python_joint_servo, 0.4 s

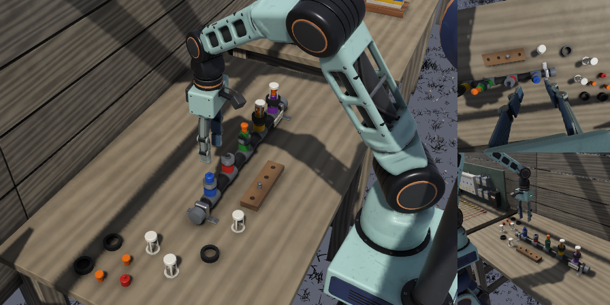R joints -36 27 -47 108 23 55 147, 484 -13 199, 0 0 -100, -20 98 0, 57. Torso joints 416. Base. Camera -74 765 1004, 41 -63 -65, -84 -54 -1
arm.servo_j([-0.625, 0.469, -0.815, 1.879, 0.408, 0.965, 2.571])
arm.gripper.move(0.057)
torso.move(0.416)
base.move(0.000, 0.000, 0.000)

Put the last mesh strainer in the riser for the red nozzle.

arm.servo_j([-0.510, 0.437, -0.734, 1.984, 0.382, 0.857, 2.200])
arm.gripper.move(0.025)
